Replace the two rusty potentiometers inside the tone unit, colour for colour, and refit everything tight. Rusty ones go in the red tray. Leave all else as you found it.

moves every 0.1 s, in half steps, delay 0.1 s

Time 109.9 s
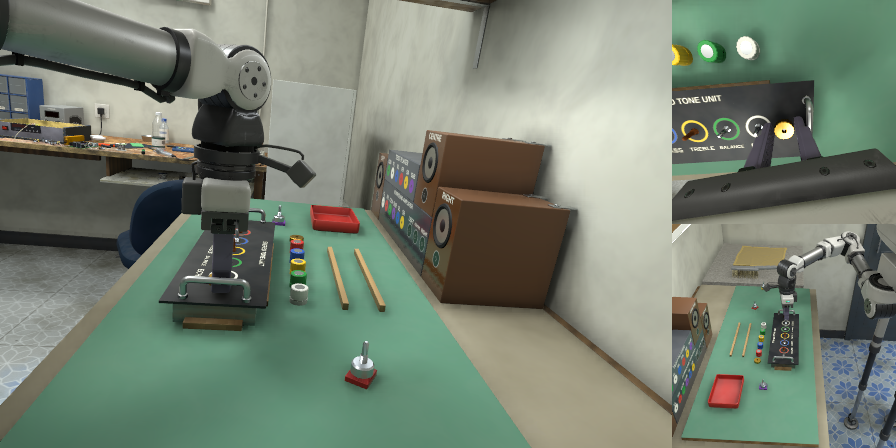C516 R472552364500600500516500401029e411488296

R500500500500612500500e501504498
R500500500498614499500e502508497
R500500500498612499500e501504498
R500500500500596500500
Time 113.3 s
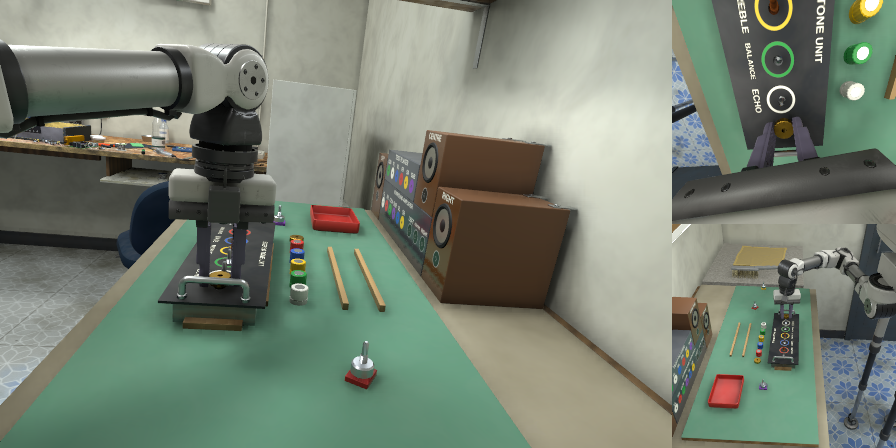C516 R472552364500600500593500536024e416507293

R500498500500386500500
R500498500500386500500e505504504
R500498500499386502500e499482502
R500498500499386502500
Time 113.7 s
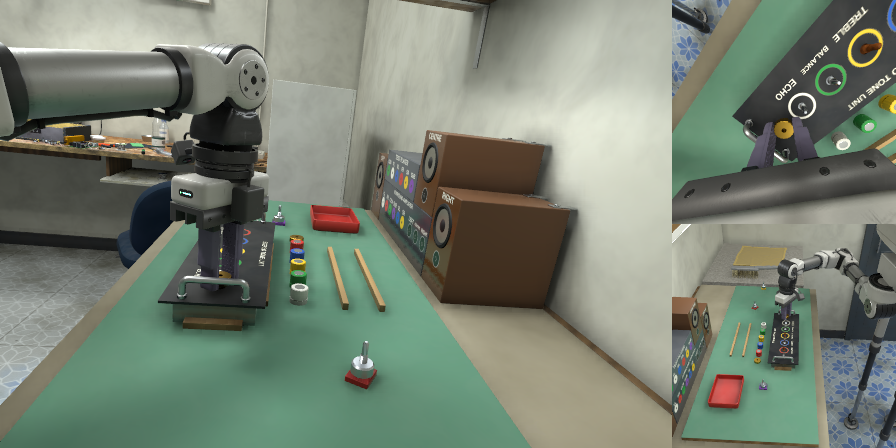C516 R472552364500600500535500594024e415507293

R500498500499386502500
R500498500500396500500
R500498500500414500500
R502498501500442500500
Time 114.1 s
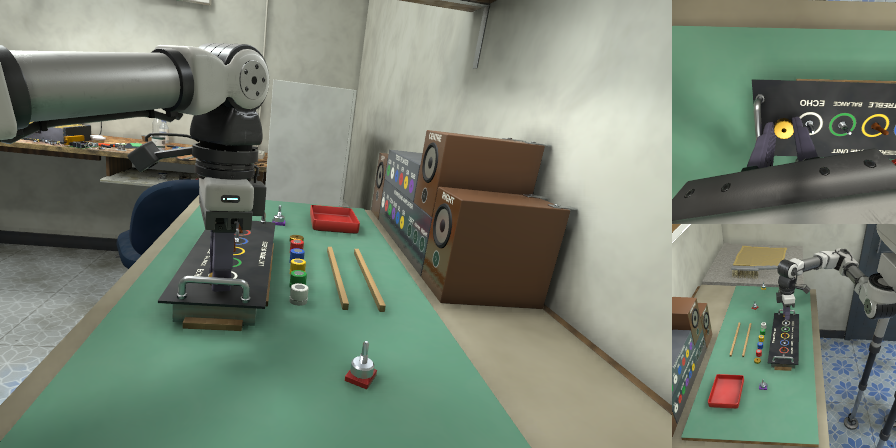C516 R472552364500600500457500590024e416509293

R502498501500474500500
hold
hold
R500498500500500500510
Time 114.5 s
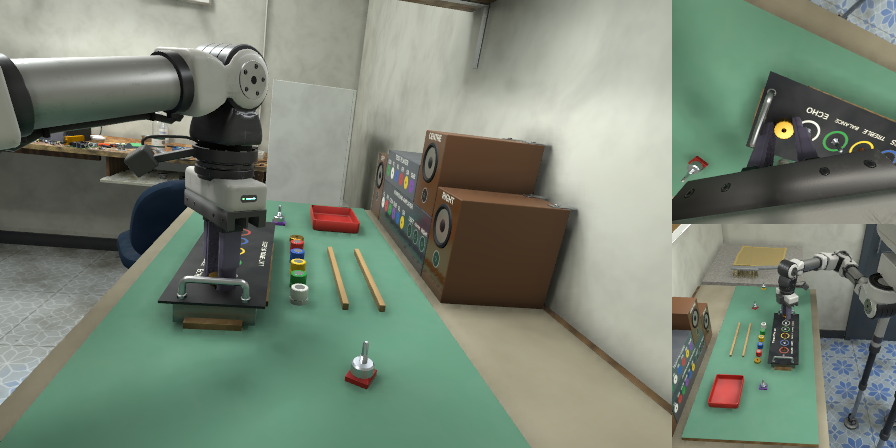C516 R472552364500600500435500576024e416510293

R500498500500500500504
hold
hold
R500500500500506500500
R500500500500528500500
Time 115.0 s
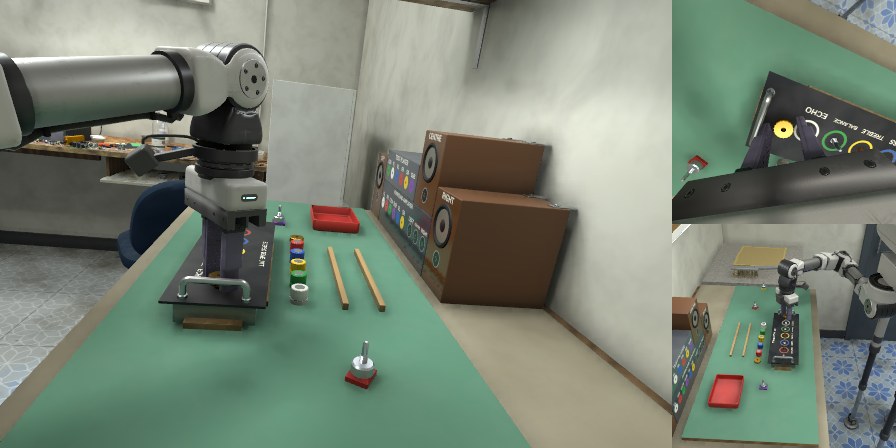C516 R472552364500600500435500576029e417510293

R500500500500556500500
R500500500500586500500
R500502500500604500500
R500500500500612500500
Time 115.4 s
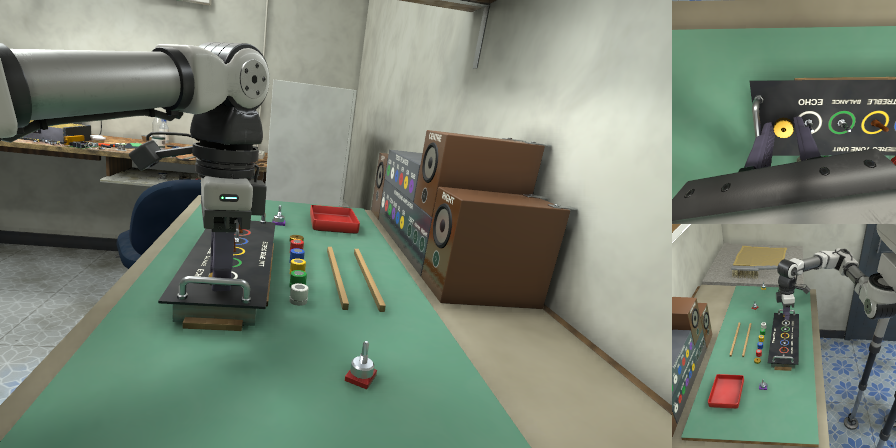C516 R472552364500600500477500597028e416508293

R500500500500614500500
R500500500500614500500
R500500500498614499500
R500500500498614499500e490462503
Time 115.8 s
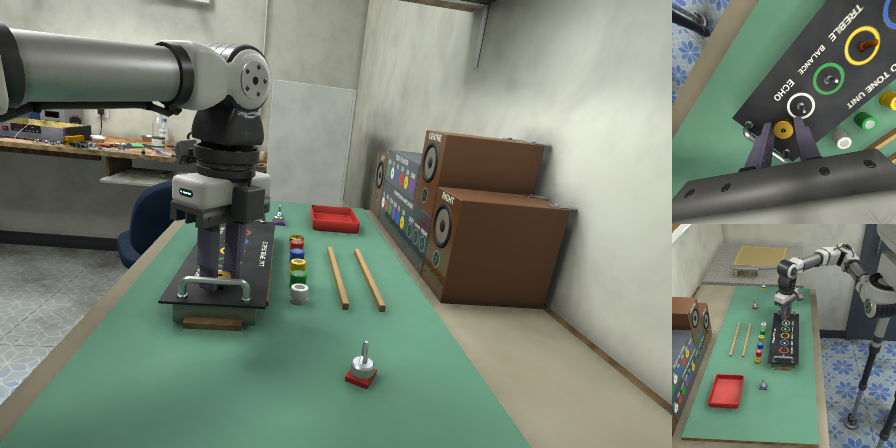C516 R472552364500600500557500582028e415502293

R499500502501612498500
R500500500501612498500
R500500500500614500500
R500500500500614500500
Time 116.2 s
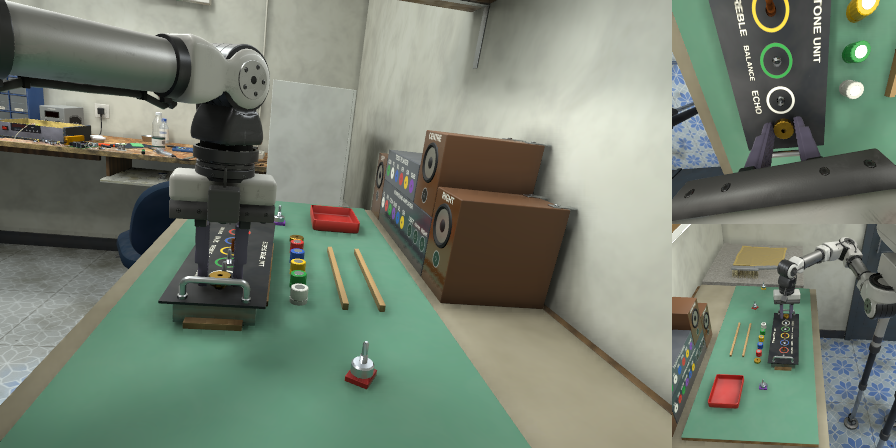C516 R472552364500600500599500514028e413494294

R500500500498614499500
R500498500498614499500e495482504
R500500500500614500500e497496500
R500500500501614498500e497496500
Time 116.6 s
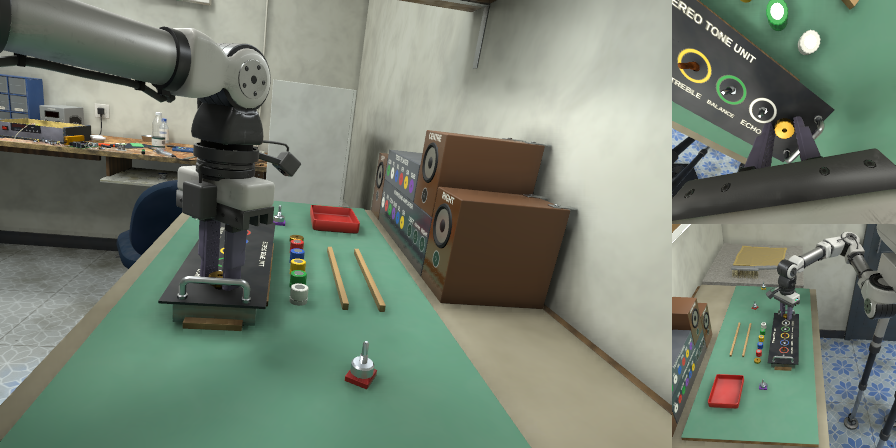C516 R472552364500600500576500436028e412488296

R500500500498614499500e500504497
R500500500498612499500
R500500500500612500500e501508498
R500500500500614500500e500504497
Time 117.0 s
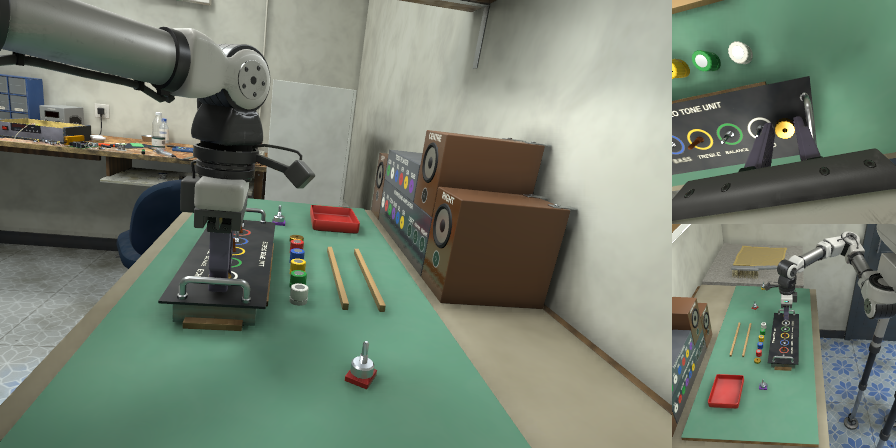C516 R472552364500600500504500400028e411487296

R500500500498614499500e499494502
R500500500498614499500e500500500
R500500500500610500500
R500500500500596500500e501504498
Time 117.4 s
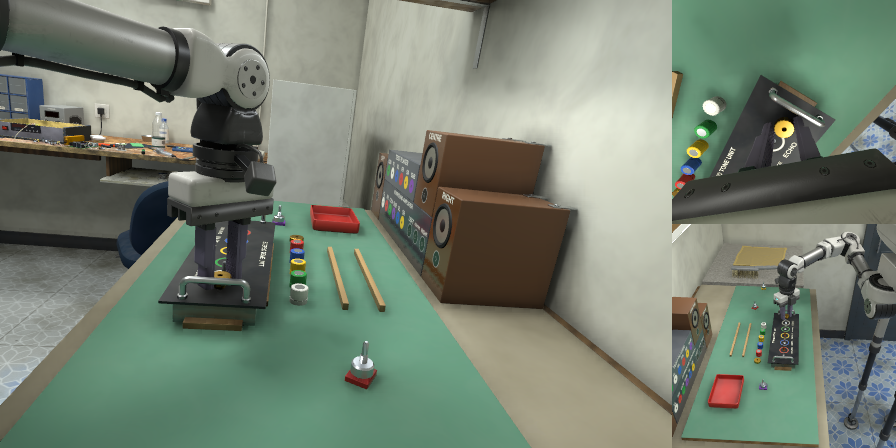C516 R472552364500600500429500430028e411488296

R500500500498576499500e504516495
R500500500500542500500
R500500500500514500500
R500500500500502500500
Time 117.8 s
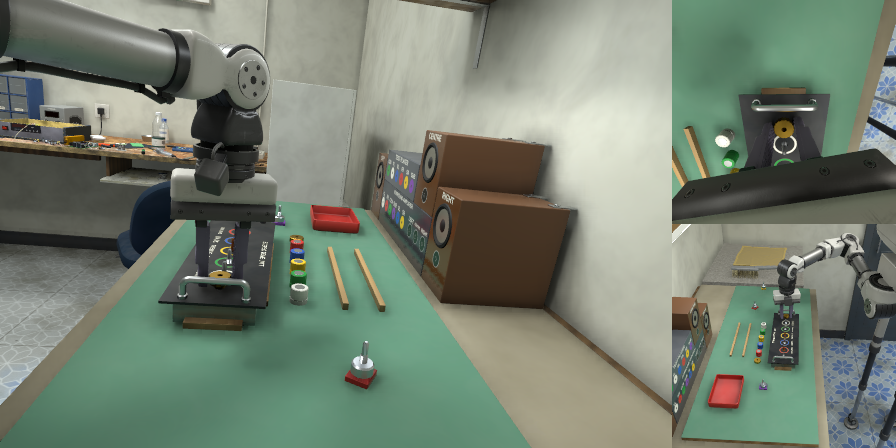C516 R472552364500600500405500468028e412489295

R500500500
R500500500500500500472
hold
hold
hold
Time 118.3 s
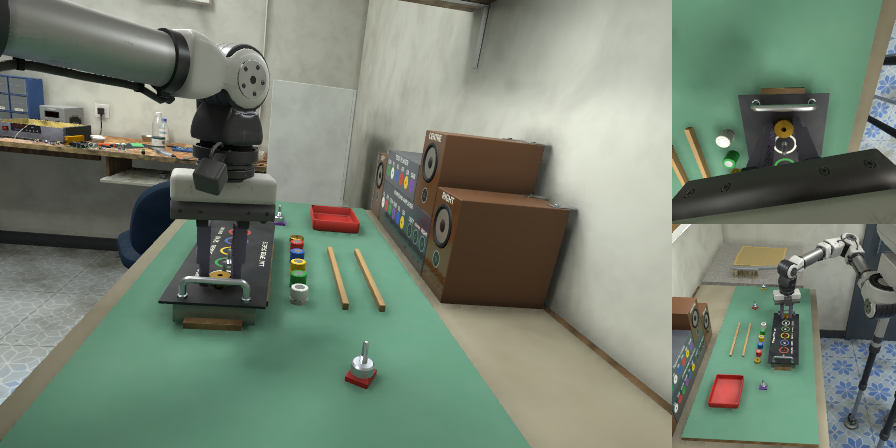C516 R472552364500600500405500469025e412489295

R500500500500494500500
R500500500500470500500
R500500500500442500500
R501500498500414500500
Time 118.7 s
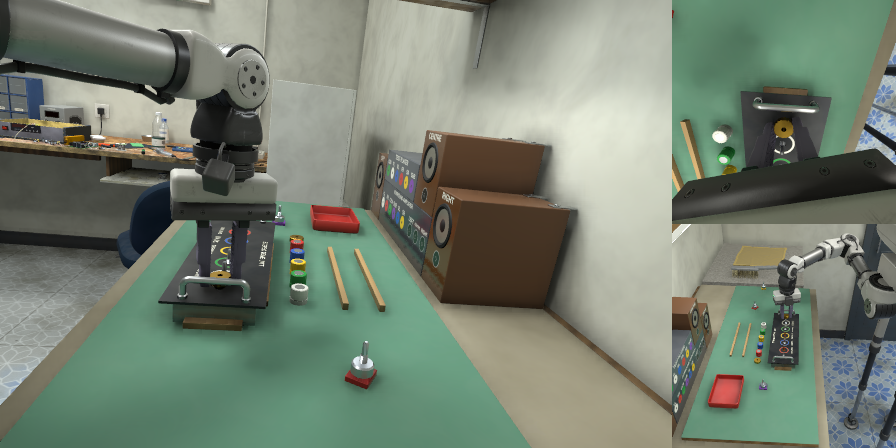C516 R472552364500600500411500455024e412490295

R501500498500396500500
R501500498502388501500
R501500498500388503500
R503500500500388500500e511540496
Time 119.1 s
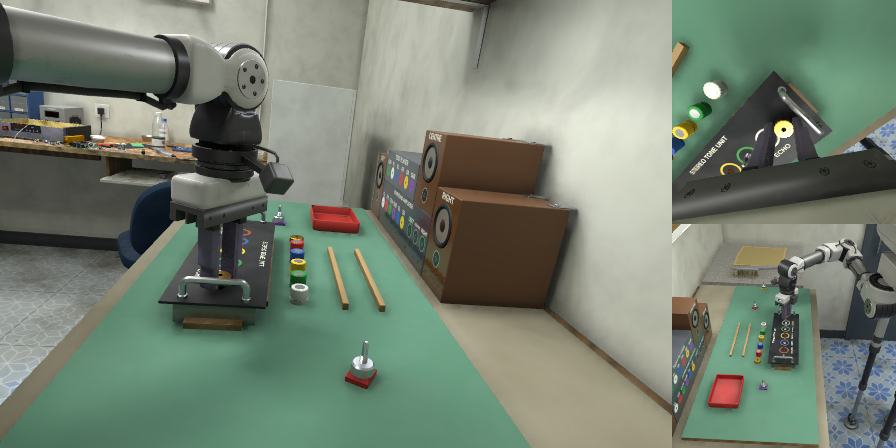C516 R472552364500600500466500406024e413496294

R503500500500386500500
R503500500500386500500
R502500501500386500500
R502500501500386500500
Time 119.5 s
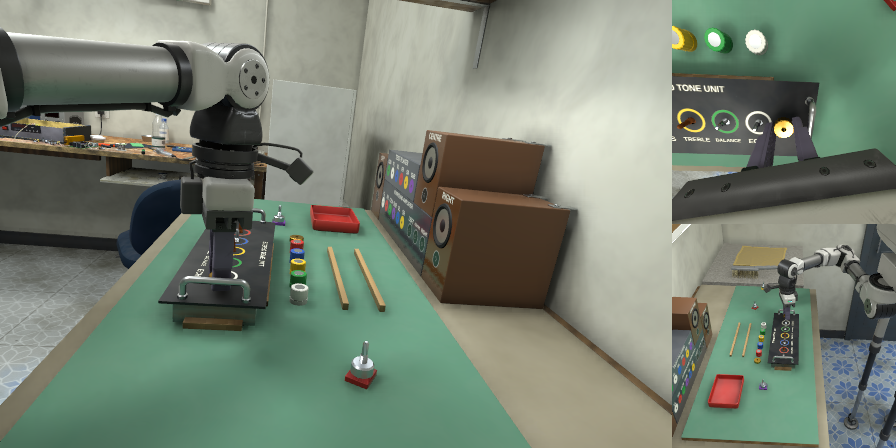C516 R472552363500600500546500411024e415503293

R502500501502386501500e500498500
R502500501502386501500
R502500501502386501500
R502500501502386501500e503506502
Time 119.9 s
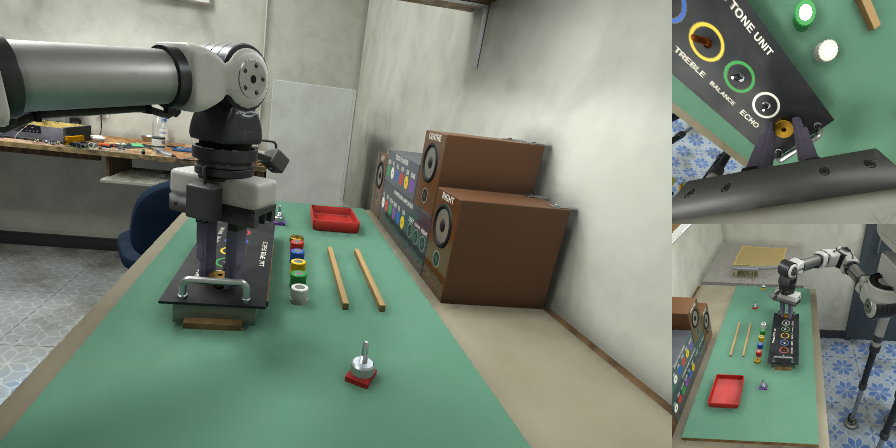C516 R472552363500600500597499475024e415505293

R500500503500386503500e499482502
R499500502500386503500
R499500502500386503500
R499500502500386503500e500488503
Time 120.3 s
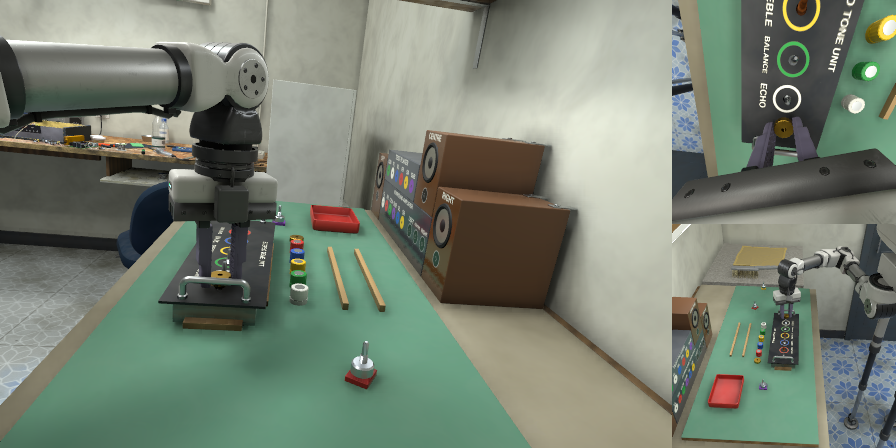C516 R472552363501600500583500555024e415505293

R499500502500386503500
R499500502499386502500e503506500
R499500502499386502500e506508502
R499500502500386503500e500484503
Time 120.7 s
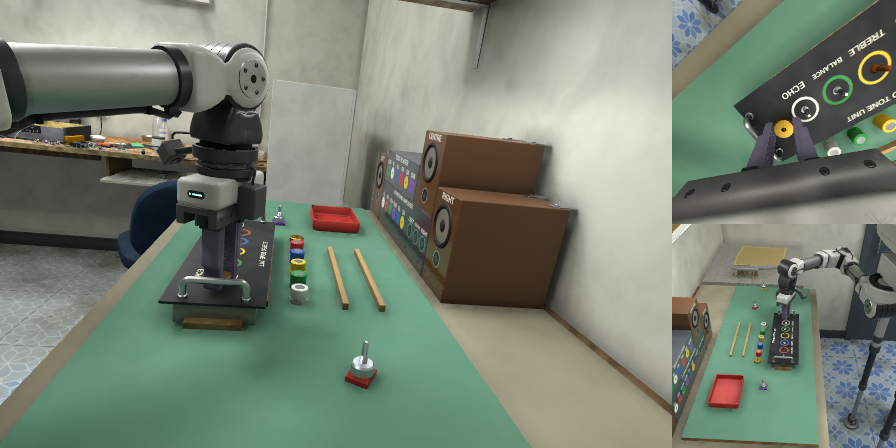C516 R472552363501600500515500599024e415506293

R498500499499390502500
R498500499499404502500
R498500499499424502500
R498500499499456502500
